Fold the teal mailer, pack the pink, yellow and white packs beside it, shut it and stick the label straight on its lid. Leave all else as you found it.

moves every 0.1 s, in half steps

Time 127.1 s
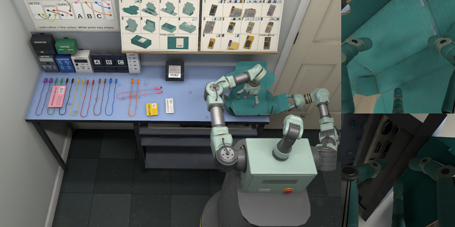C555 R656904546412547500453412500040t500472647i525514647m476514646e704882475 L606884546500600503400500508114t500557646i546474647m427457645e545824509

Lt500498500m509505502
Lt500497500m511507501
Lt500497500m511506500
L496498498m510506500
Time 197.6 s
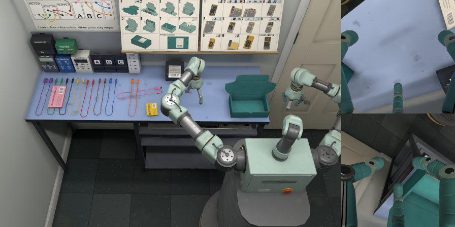C555 R657867523507600500400507499052t500466647i529517647m471517647e712824491 L524872547499600501400499501131t500573647i563463646m436463647e489816485

B502522500
B502528500
B503533500
B503539500
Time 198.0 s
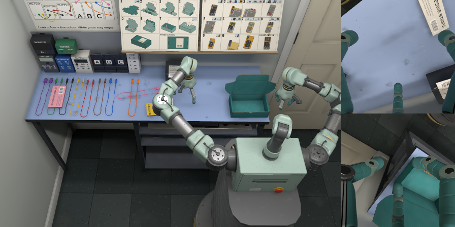C555 R645867524507600500400507499052t500466647i529517647m471517647e701824492 L512872548500600500400500501131t500573647i563463646m436463647e478816486

B504544500
B504549500
B504554500
B504558500
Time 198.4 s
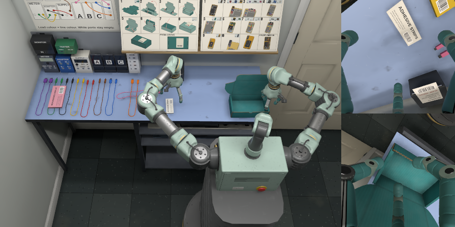C555 R626868526507600500400507499052t500466647i529517647m471517647e682824494 L493872550499600500400499501131t500573647i563463646m436463647e459816488

B505562500
B505565500
B506568499
B506571500
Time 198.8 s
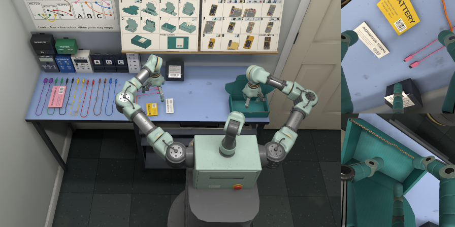C555 R598867528507600500400507499052t500466647i529517647m471517647e655824496 L466872553500600501400500501131t500573647i563463646m436463647e432816490

B506573500
B505573500
B506574500
B506574500
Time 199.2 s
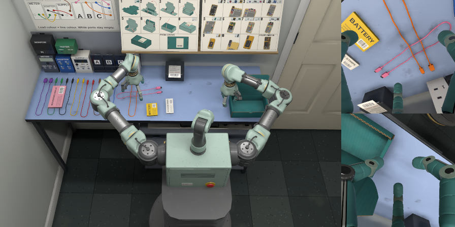C555 R571867531507600500400507499052t500466647i529517647m471517647e624824499 L439872555500600500400500501131t500573647i563463646m436463647e401816493

B506574499
B506572499
B506571500
B505569500
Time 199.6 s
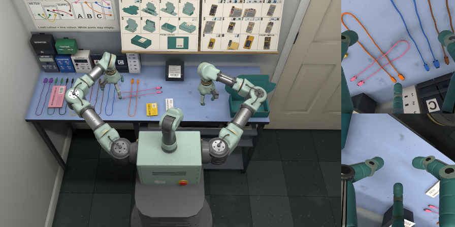C555 R537867534507600500400507499052t500466647i529517647m471517647e594824502 L405872558500600500400500501131t500573647i563463646m436463647e371816496

B505567500
B505563500
B505560500
B504556500
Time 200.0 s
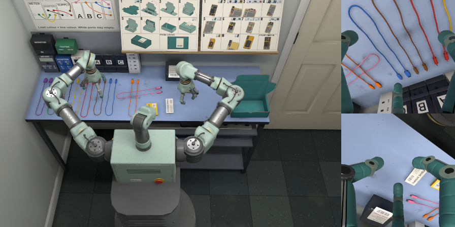C555 R510867536507600500400507499052t500466647i529517647m471517647e567824504 L378872561500600501400500501131t500573647i563463646m436463647e344816498

B504551500
B504546500
B503541500
B503536500
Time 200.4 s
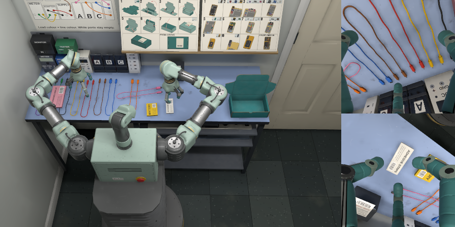C555 R493867538507600500400507499052t500466647i529517647m471517647e548824506 L360872562500600501400500501131t500573647i563463646m436463647e324816500

B502530500
B502524500
B501517500
B501511500
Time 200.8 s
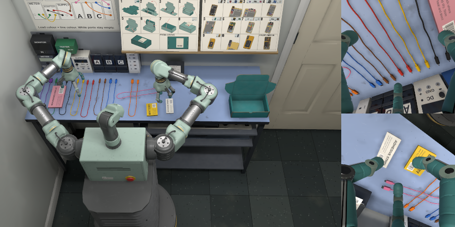C555 R480867539507600500400507499052t500466647i529517647m471517647e537824506 L347872563500600501400500501131t500573647i563463646m436463647e314816501

hold
hold
hold
L468502501
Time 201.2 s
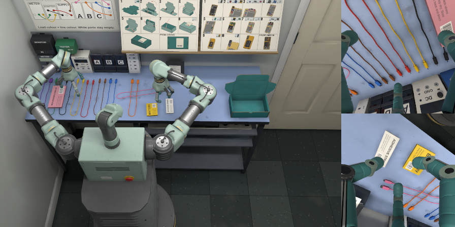C555 R479867539507600500400507499052t500466647i529517647m471517647e536824507 L347872563500600501400500501131t500573647i563463646m436463647e313816501

L431510502
L405516503
L402516504500502500500
L404514505
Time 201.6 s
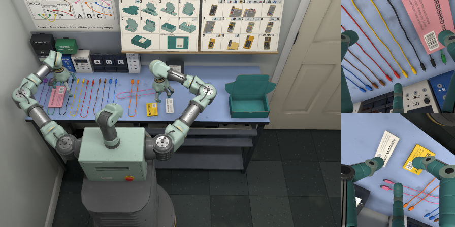C555 R479867539507600500400507499052t500466647i529517647m471517647e536824507 L333874564500600500400500501131t500573647i563463646m436463647e309817497

L413512505
L440508502
hold
hold
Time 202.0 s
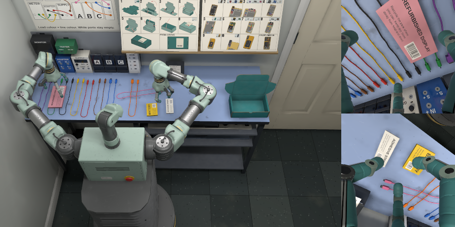C555 R479867539507600500400507499052t500466647i529517647m471517647e536824507 L321877565500600500400500502131t500573647i563463646m436463647e307818495

hold
L504496497500500500500
hold
L501502498
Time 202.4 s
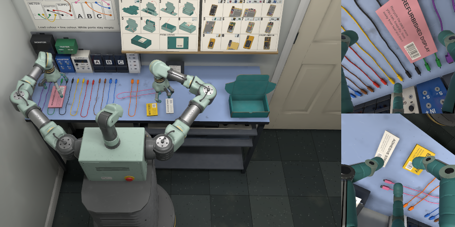C555 R479867539507600500400507499052t500466647i529517647m471517647e536824507 L321877565500600500400500502131t500573647i563463646m436463647e307818495

L495528502500498500500
L488556505
L485578508500496500500
L482582508500496500500
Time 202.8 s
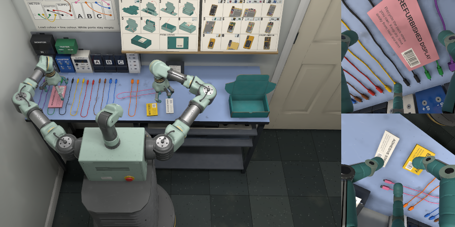C555 R479867539507600500400507499052t500466647i529517647m471517647e536824507 L318887567500600500400500501131t500573647i563463646m436463647e307823496

L488574505
L496560500
L501544498
L502534496
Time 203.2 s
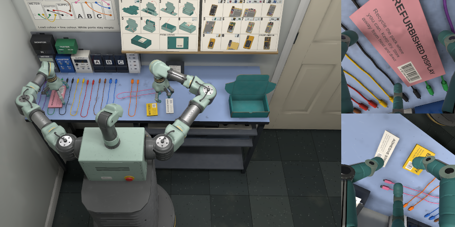C555 R479867539507600500400507499052t500466647i529517647m471517647e536824507 L317898567500600500400500500131t500573647i563463646m436463647e308830497

L502520496
hold
hold
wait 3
L500494496
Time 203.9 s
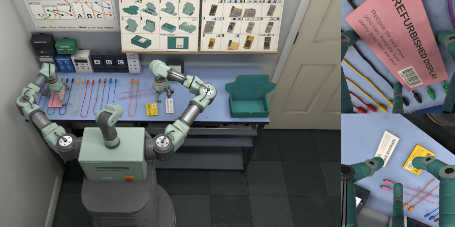C555 R479867539507600500400507499052t500466647i529517647m471517647e536824507 L317900567500600500400500500131t500573647i563463646m436463646e308831497

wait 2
L502496496
hold
L502496496
hold
Lt500495500i495503500m505503500
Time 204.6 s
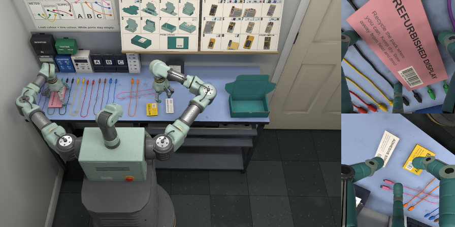C555 R479867539507600500400507499052t500466647i529517647m471517647e536824507 L317900567500600500400500500130t500573647i563463646m437463647e308831497

hold
Lt500496500i495503500m504503500
Lt500498500i495503500m505503500
Lt500498500i495503500m505503500
Lt500497500i495503500m505503500
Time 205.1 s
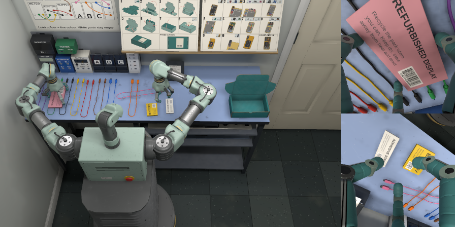C555 R479867539507600500400507499052t500466647i529517647m471517647e536824507 L317900567500600500400500500115t500568647i556468646m444468646e308831497

Lt500502500i495503500m505503500
Lt500502500i495503500m505503500
Li495503500m500500501
Li495503500m498499500
Li495503500m498499500
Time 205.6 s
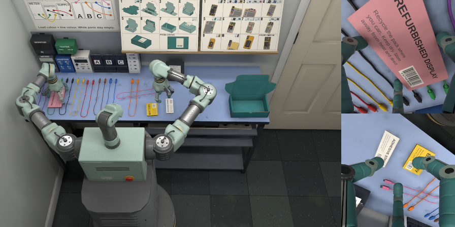C555 R479867539507600500400507499052t500466647i529517647m471517647e536824507 L317900567500600500400500500110t500570646i549471646m447469647e308831497

Li495504501
Lt500491501m505503501
Lt500483501i488508500m514508500
Lt500477501i480513498m522513499
Lt500477500i478516496m520513498
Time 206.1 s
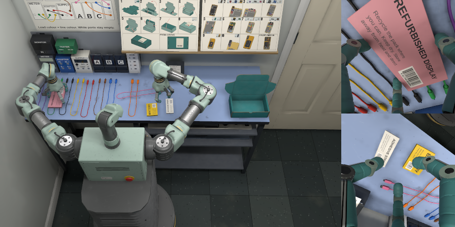C555 R479867539507600500400507499052t500466647i529517647m471517647e536824507 L317900567500600500400500500101t500567647i545471647m452470647e308831497

Li484516497m514513499
Li492516497m506513499
Lt500479500i494517498m505514499
hold
Li495519498m504515499
hold
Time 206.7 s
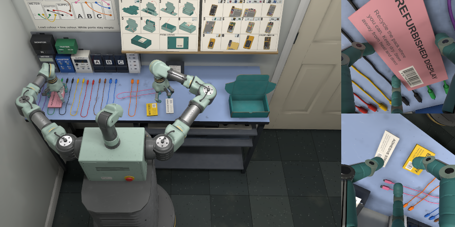C555 R479867539507600500400507499052t500466647i529517647m471517647e536824507 L317900567500600500400500500092t500567646i537474646m460472647e308831497

L501490498
L501478498i496518498m502515499
L501460498
L502444496
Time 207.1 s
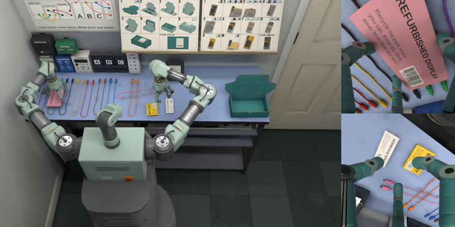C555 R479867539507600500400507499052t500466647i529517647m471517647e536824507 L317896567500600500400500500092t500568646i537475646m460474647e308830497

L502432496i498518497m501514499
L502426496
L522434493500510500500m500515499
L558454486500530500500
